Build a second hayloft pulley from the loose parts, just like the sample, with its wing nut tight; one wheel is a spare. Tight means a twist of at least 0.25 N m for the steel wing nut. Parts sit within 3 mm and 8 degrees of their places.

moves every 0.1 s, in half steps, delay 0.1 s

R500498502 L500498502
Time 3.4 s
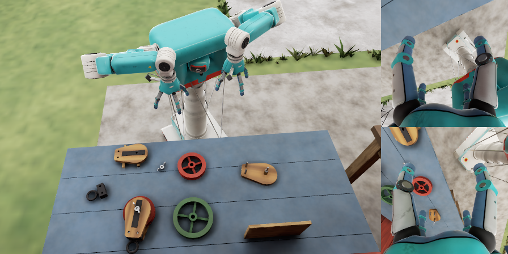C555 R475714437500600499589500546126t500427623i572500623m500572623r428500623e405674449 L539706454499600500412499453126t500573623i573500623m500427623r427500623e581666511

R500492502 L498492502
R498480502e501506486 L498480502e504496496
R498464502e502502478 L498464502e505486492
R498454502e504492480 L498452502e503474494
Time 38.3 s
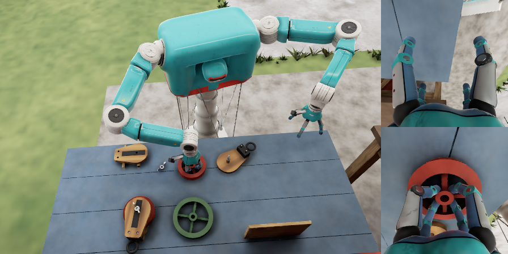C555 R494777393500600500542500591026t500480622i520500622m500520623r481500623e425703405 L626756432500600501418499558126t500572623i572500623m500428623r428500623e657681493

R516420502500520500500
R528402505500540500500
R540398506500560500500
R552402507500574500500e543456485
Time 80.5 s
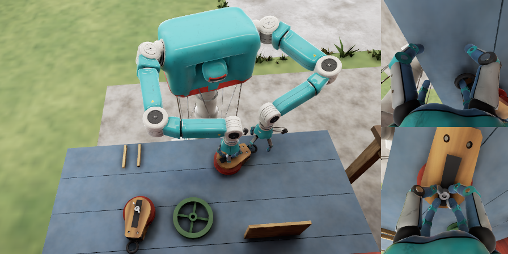C555 R535764397500600500494500400029t500478623i522500623m500520622r478500623e463704402 L576776423499600500556500417098t500556623i556500623m500444623r444500624e634697458

R501486498501474498500t500481498m500526499
R503476503500474500500t500483499 L497494505r496500499
R499460504500482500500t500492501m500505500e499474496 L497490505
R497442503t500499502m500498501e495466495 L497484503
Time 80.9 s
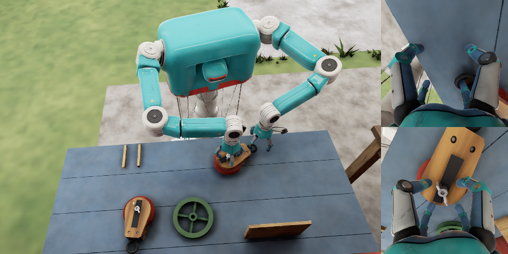C555 R535759397500600500511500401072t500458621i539500623m500544622r461500623e463701401 L576775423499600500556500417098t500556623i556500623m500444623r444500623e634697458

R490436499m500496501e491462494 L497468503
R476442496 L497452503
R453450490m500498500 L500440500r499500500
R432458482 L504436501r501500501
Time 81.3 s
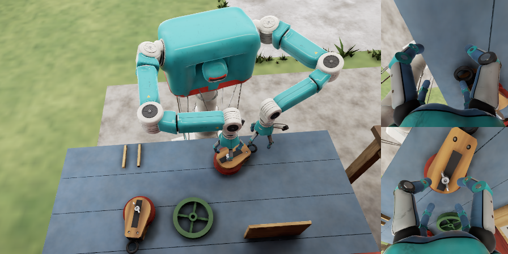C555 R530747395501600500511500401067t500460623i539500623m500541623r461500623e457694400 L576766423499600500555501417098t500556623i556500623m500444623r441500622e635692459

R415462478 L512434503r502500501
R407462475 L523434508501500498500
R411466476 L540430513r502500500e529450532
R423468478 L555428519
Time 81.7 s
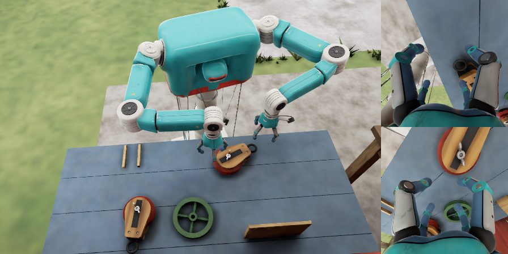C555 R511740390501600500511500401067t500460623i539500623m500540623r460500623e439690400 L581752425500600500555500417098t500556623i556500623m500444623r443500623e640682463

R440474484 L561430520
R457482489 L559434520
R476490496 L546444514
L532460511
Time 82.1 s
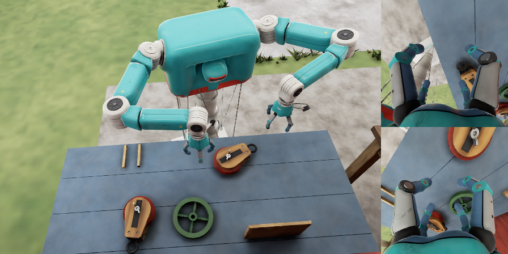C555 R502736387501600500511500401067t500460623i539500623m500540623r460500623e431688402 L593739428500600500555500417098t500556623i556500623m500444623r444500623e647674474

L517478507
R500498500
hold
hold
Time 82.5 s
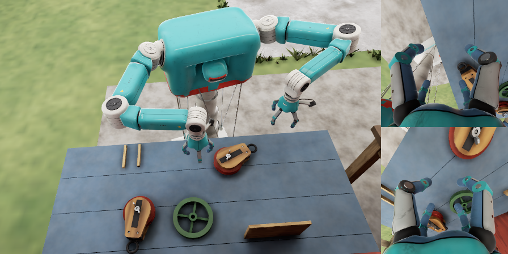C555 R502736387501600501511501401067t500460623i539500623m500540623r460500623e431688402 L595736429500600500555500417098t500556623i556500623m500444623r444500623e648673477

hold
hold
hold
hold
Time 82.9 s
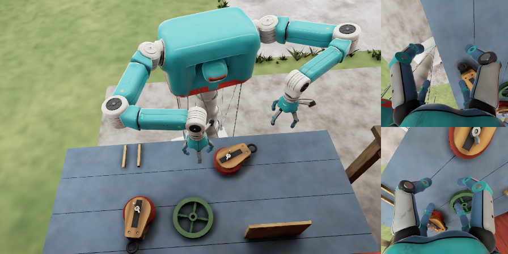C555 R502736387501600501511501401067t500460623i539500623m500540623r460500623e431688402 L595736429500600500555500417098t500556623i556500623m500444623r444500623e648673477

hold
hold
hold
hold
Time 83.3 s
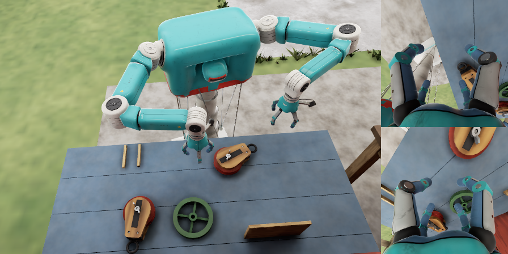C555 R502736387501600501511500401067t500460623i539500623m500540623r460500623e431688402 L595736429500600500555500417098t500556623i556500623m500444623r444500623e648673476

done
